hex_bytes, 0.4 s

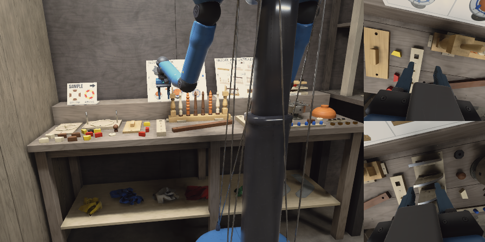R 514 299 1667, -2 98 18, 100 0 10, 47. L -123 293 1604, -2 99 17, 100 0 9, 47. Base. Camera 478, -1 27 96, 100 3 0

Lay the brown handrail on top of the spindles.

8008008008008008007F28008008008008008007F37FE814807
